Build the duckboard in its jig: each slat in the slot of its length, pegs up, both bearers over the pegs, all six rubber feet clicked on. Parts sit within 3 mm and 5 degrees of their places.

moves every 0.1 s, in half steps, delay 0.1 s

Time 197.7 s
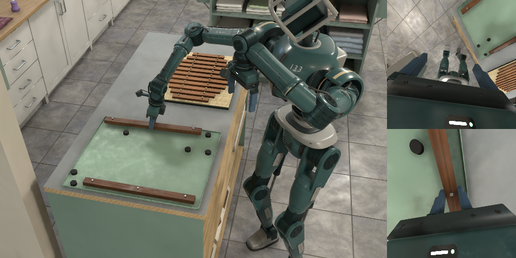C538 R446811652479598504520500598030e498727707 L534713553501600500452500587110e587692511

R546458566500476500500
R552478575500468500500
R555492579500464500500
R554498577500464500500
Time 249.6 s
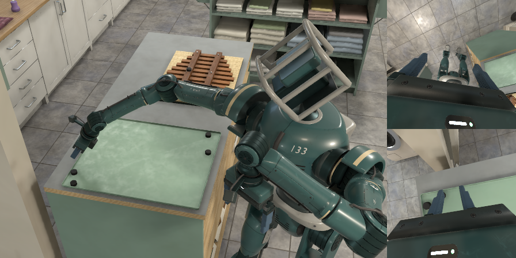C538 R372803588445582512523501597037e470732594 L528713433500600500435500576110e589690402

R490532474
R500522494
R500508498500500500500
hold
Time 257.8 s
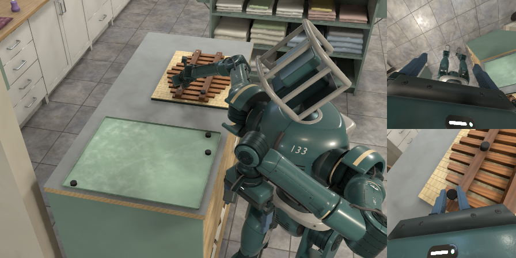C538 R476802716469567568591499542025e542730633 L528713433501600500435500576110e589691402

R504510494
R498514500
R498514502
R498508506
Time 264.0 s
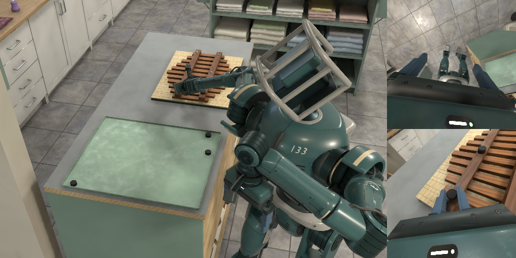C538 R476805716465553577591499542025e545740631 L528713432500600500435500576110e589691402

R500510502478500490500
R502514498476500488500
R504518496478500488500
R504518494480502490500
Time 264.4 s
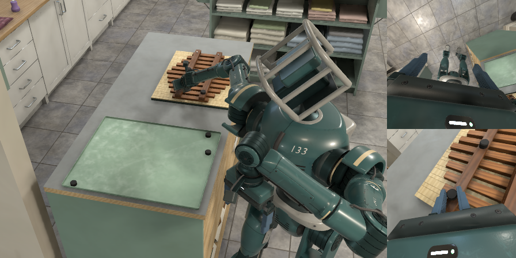C538 R476805717469566568590499543025e534727633 L528714432500600500435500576110e589691402

R504518496486502494500
hold
hold
R504500494e510498502
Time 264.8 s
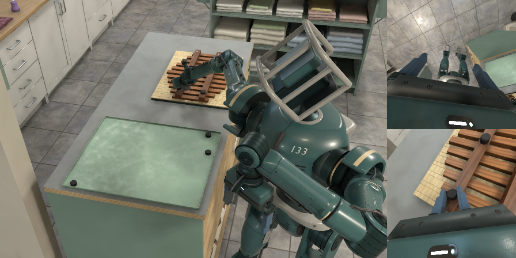C538 R476806717470570565591499542025e530724633 L528714432500600500435500576110e589691402

R502488494e520496502
R500486496e518494500
hold
R500496500
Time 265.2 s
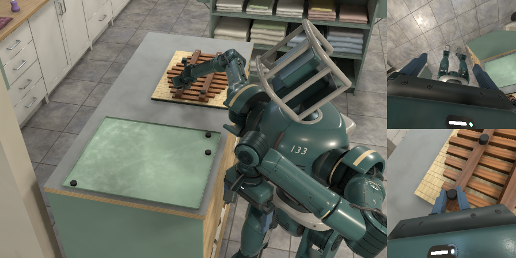C538 R476804716471571564591499542025e533723634 L528714433500600500435500576110e589691402

hold
hold
R498482496
R494464486
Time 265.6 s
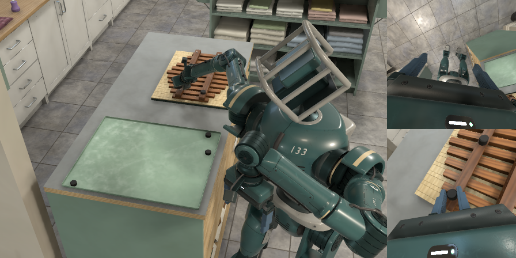C538 R476802716471571564591499542025e534722634 L528713433500600500435500576110e589691402

R486468456498496500500
R474482426498494500500
R466492408498492500500
R464498404498490500500
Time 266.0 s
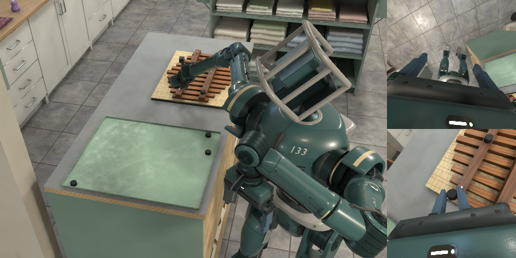C538 R471797702469572562589500545025e540715633 L528713433500600500435500576110e589691402

R464500404498490498500
R464502404496490498500
R464502402496490500500
R464504402496492500500
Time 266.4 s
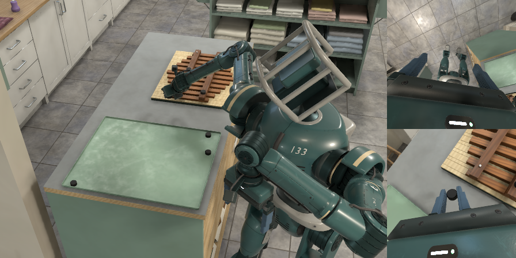C538 R463797681465573558585500552025e543714633 L528713433501600500435500576110e589691402

R464506404498492500500
R464512404498490498500
R464518406496490498500
R468528410496492498500
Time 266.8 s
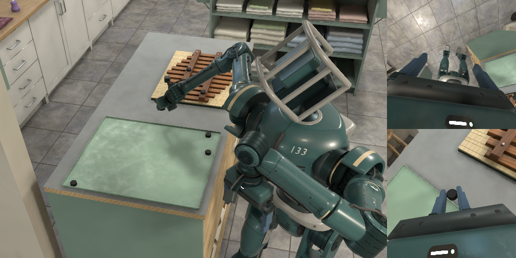C538 R456799659461574555582500557025e539717633 L528713433500600500435500576110e589691402

R472542422498494500500e466536504
R476552438498496500500e466542500
R486550464
R496542486
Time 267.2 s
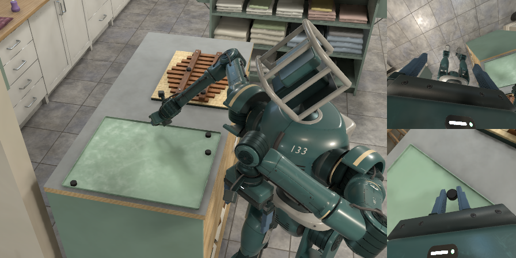C538 R451809646460575552580501560025e532724634 L528713433500600500435500576110e589691402

R500522496
hold
R500500500
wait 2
R498510500
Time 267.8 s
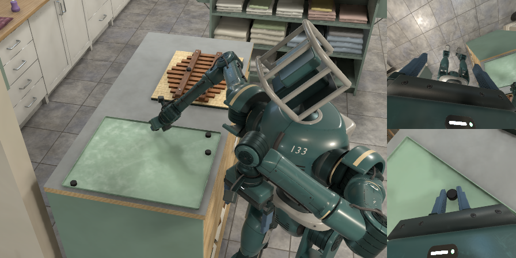C538 R451812645460575552580501560025e531726633 L528713433500600500435500576110e589691402

R498520498
R498520498
R500516500
R502512500
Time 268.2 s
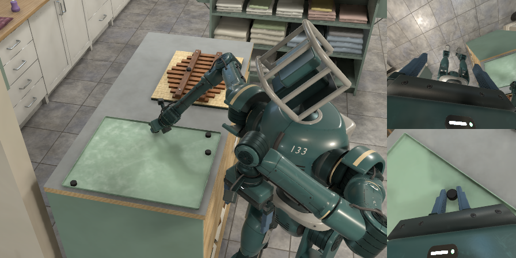C538 R451816645460575552580501560025e529728633 L528713433500600500435500576110e589691402

R500508500500500502515
R500504500500500502513
R500502500500500500500
R500500500
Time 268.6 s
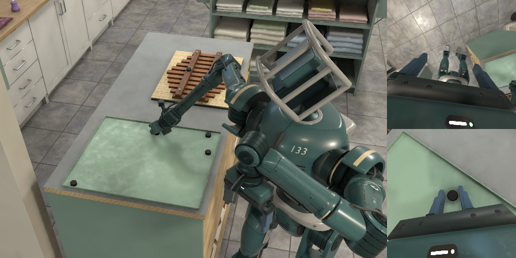C538 R451817645460575552580501560038e529729633 L528713433500600500435500576110e589691402

hold
hold
R500478500
R496452496500500500497
R480436480500498498500
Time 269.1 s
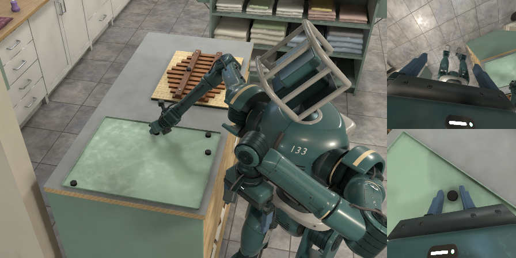C538 R451814645460575552580501560038e530726633 L528713433501600500435500576110e589691402

R462432462500494498500
R442446444498488496500
R430462434496482494500
R424476428496480492500e438502490
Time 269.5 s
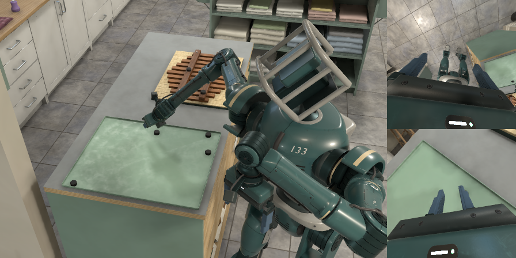C538 R441801635458577548576500565035e523722632 L528713433500600500435500576110e589691402

R424486428496480492500e434508486
R420494424496478494500e426508480
R422498424496478494500
R420500422494478494500
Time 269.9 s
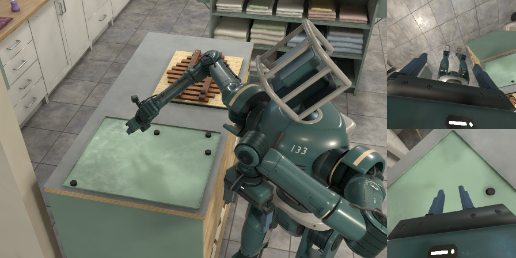C538 R424798619455580539564498576035e507723628 L528713433500600500435500576110e589690402

R422502426494480494500
R424502424496480494500
R422500422496478492500
R424502424496478492500
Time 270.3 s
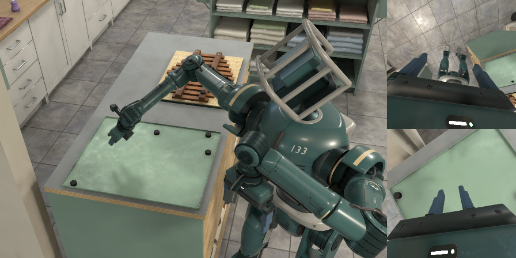C538 R407798602454584529552498586035e490723619 L528713433500600500435500576110e589690402

R422502424494478494500
R424502424494478494500
R424502424496478494500
R424506424496480494500
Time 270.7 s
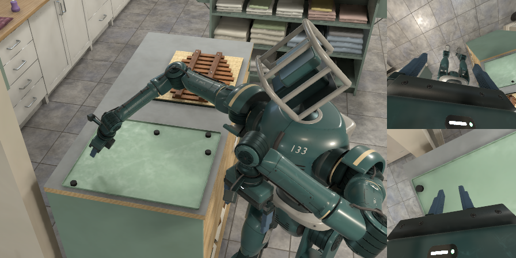C538 R391799586455587519537499593035e476724605 L528713433500600500435500576110e589690402

R424510424494480494500e436506410
R430522430496484494500
R438532442498490498500
R464544464
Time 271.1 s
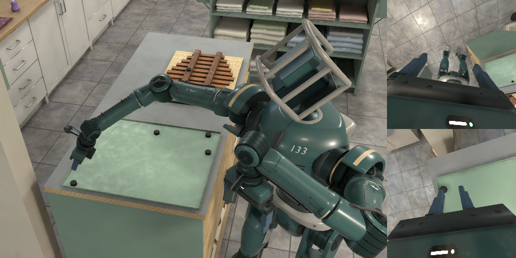C538 R375802570457590510524500597035e464728583 L528713433500600500435500576110e589690402

R484540484500498500500
R496524498
hold
hold
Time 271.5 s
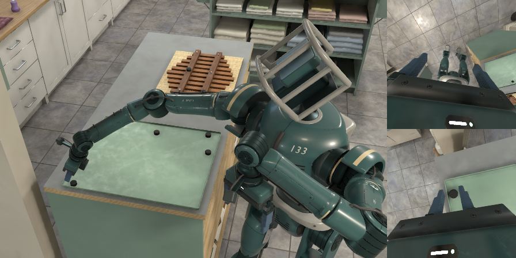C538 R371809566457590510523500597035e463732577 L528713433500600500435500576110e589690402

R500500502
hold
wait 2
R502516500
R504532502
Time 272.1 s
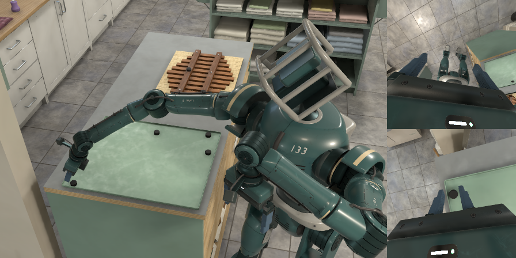C538 R371809566457590510523500597035e463733577 L528713433500600500435500576110e589690402

R504536500
R502528500
R500514500
R498506500
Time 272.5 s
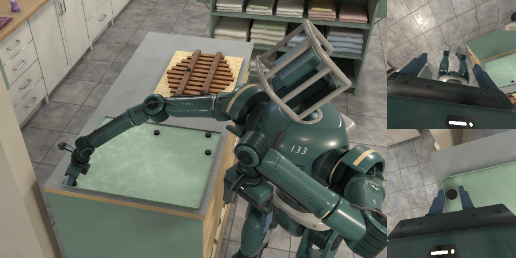C538 R372816566457590510523500597035e463736575 L528713433500600500435500576110e589690402

hold
hold
R500502500
R500502500500500500488
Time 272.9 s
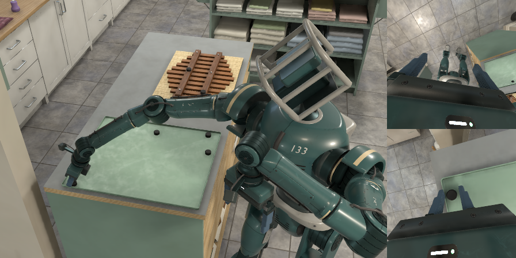C538 R372816566457590510523500597035e463736575 L528713433500600500435500576110e589690402

hold
hold
hold
R506502506
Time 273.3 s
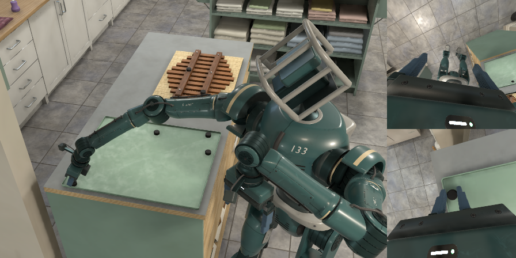C538 R372816566457590509523501597025e463736575 L528713433500600500435500576110e589690402

R520500510500500500497
R534500516
R546498520500500500506e516470560
R552498520e520466558
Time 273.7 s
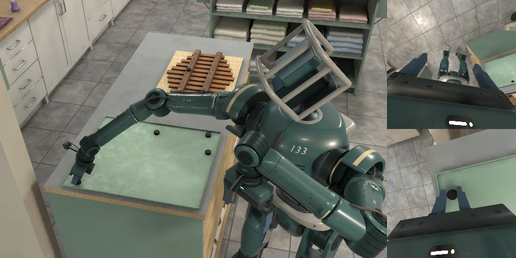C538 R378816569457590510523500597025e465732585 L528713433500600500435500576110e589691402

R550498516
R542500508
R526500502
R514500498
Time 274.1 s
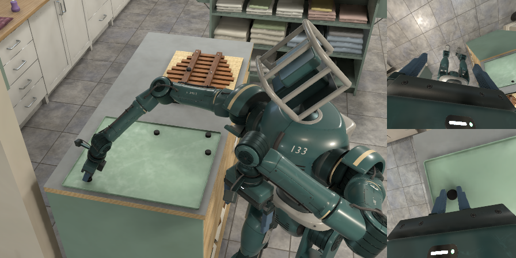C538 R387816572457590510523500597025e469728593 L528713433500600500435500576110e589691402

hold
R500500500500500500515
R500500500500500500510
hold
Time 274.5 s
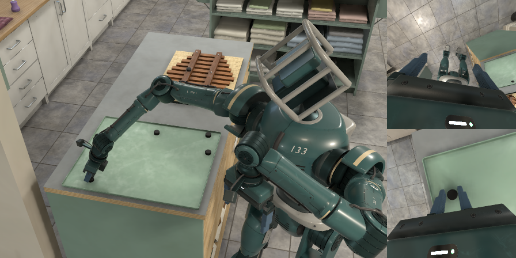C538 R388816571457590510523500597038e469728594 L528713433500600500435500576110e589691402

hold
R498494500500500498500
R498484500498500494500
R500478500496500488500
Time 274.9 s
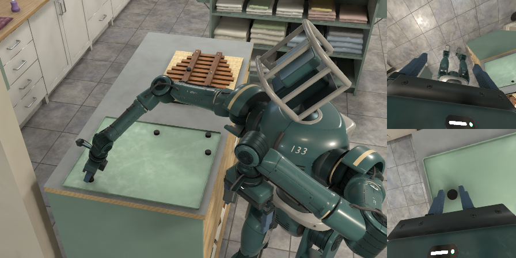C538 R388814571459591509523501597035e469727594 L528713433500600500435500576110e589691402

R502478500496500480500
R502482498494500474503
R502484498494500472500
R502490498494500478500
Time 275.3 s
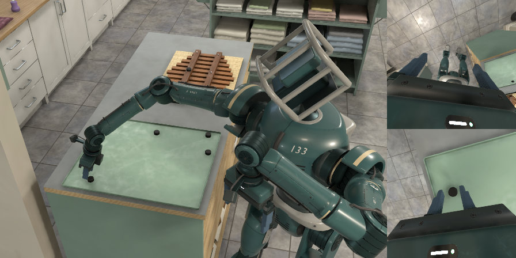C538 R388810571476597505523500597038e467727590 L528713433500600500435500576110e589691402

R502496498
hold
hold
hold
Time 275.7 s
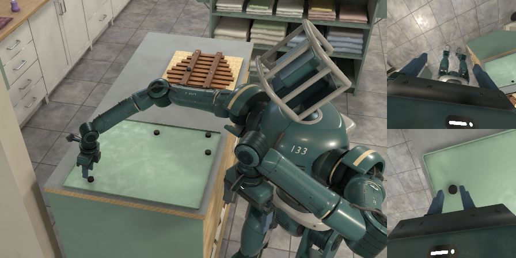C538 R388809571480598504523501597038e466728588 L528713433500600500435500576110e589691402

R500510502
R502520502502500498500
R502528502
R502532500
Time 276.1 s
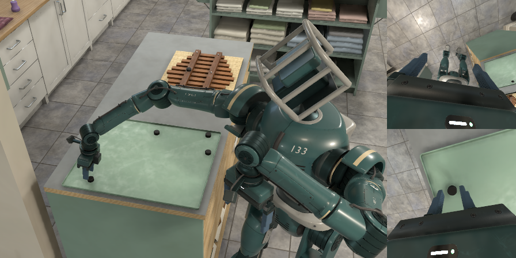C538 R389813571481598505523500597038e465729587 L528713433500600500435500576110e589691402

R500528502
R500522500
R500518500
R500514500
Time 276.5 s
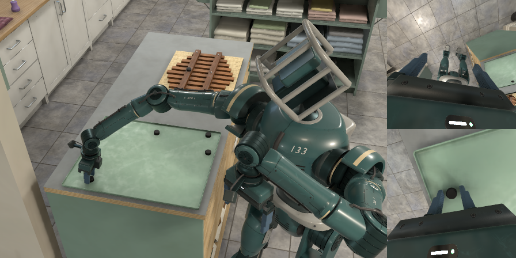C538 R389818571481598505523500597038e465732584 L528713433500600500435500576110e589691402

R500508500
hold
hold
R500500500
R500496500
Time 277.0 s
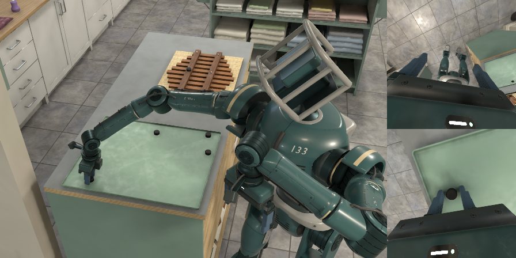C538 R389819571480598505523500597038e465732584 L528713433500600500435500576110e589691402

R500494500
hold
hold
R500500500500500500462
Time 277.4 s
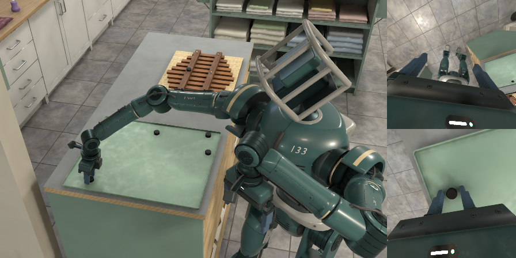C538 R389818571481598505523500597038e465732585 L528713433500600500435500576110e589691402

hold
hold
hold
hold
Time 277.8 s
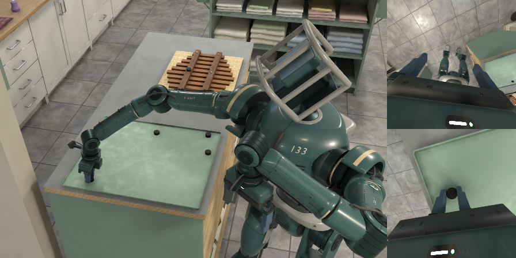C538 R389818571481598505523500597025e465732585 L528713433500600500435500576110e589691402

hold
R500482500
R500460500
R500438500
R500424500
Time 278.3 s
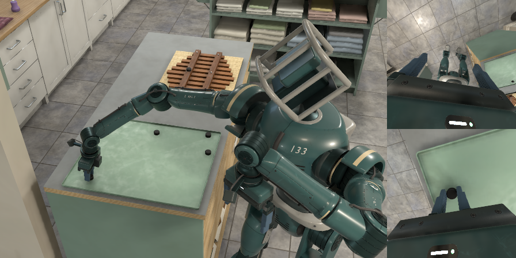C538 R389812571481598505523500597025e466728588 L528713433500600500435500576110e589691402

R498426500e508468520
R498440500e508474514
R500468500e502486506
R500490502
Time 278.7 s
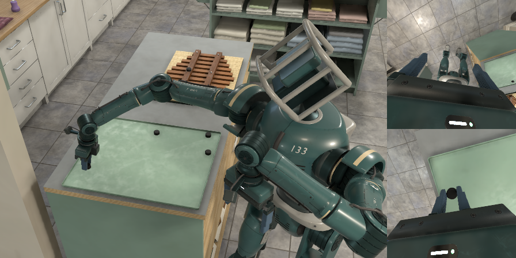C538 R389798571481598505523500597025e468723592 L528713433500600500435500576110e589691402

R500500500
hold
B499499500
B494495496
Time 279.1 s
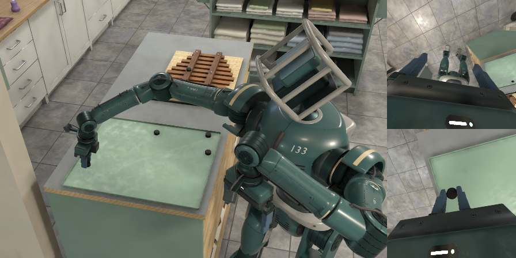C538 R389797572481598505523500597025e467723592 L528713433500600500435500576110e589690402

B486487491
B478480486
B474476484
B476478485
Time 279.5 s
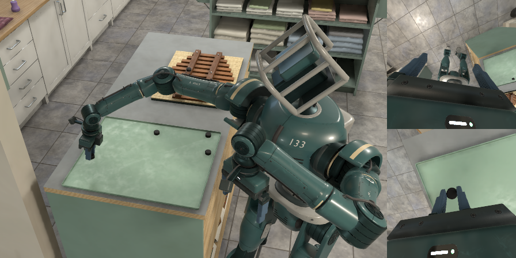C538 R392798590481598505527500596025e471723607 L526713446501600500438500578110e586691413

B483485490
hold
B500500499
B501500499
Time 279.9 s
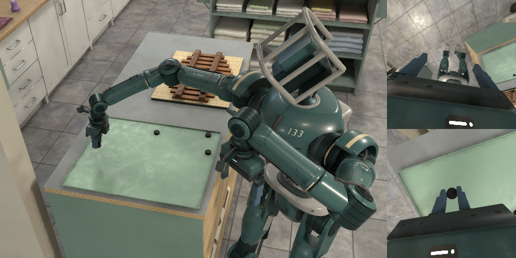C538 R394797599481598506529500596025e474723615 L526713453500600500439500579110e585690419

B499499499
B497498498
B496497498
B495496497
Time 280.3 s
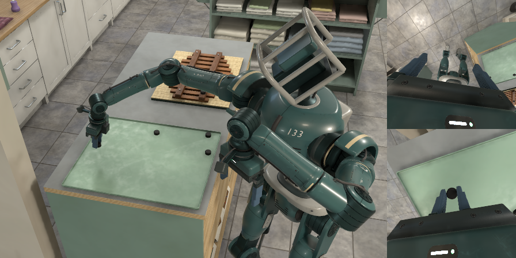C538 R395797601481598506529500596025e475723617 L525713454500600500440500580110e584690420

B495495497
B495494497
B494494496
B493494496
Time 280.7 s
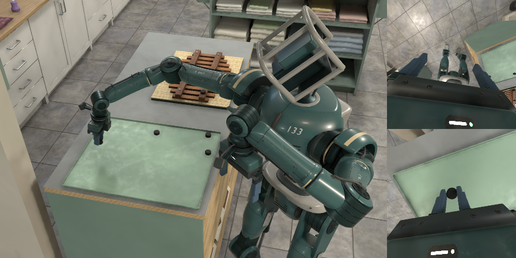C538 R396798607481598506530500595025e476723621 L525713458501600500440500580110e583690424

B493494496
B493494496
B493493495
B493493495
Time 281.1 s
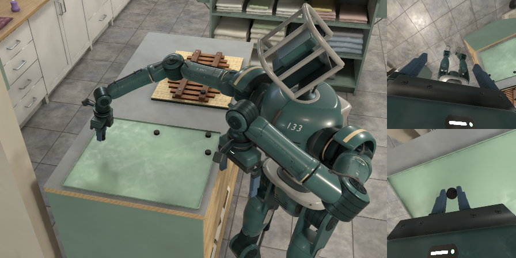C538 R398798613481598506531500595025e478723627 L525713463500600500441500581110e583690428

B492493495
B492493495
B492493495
B492493495
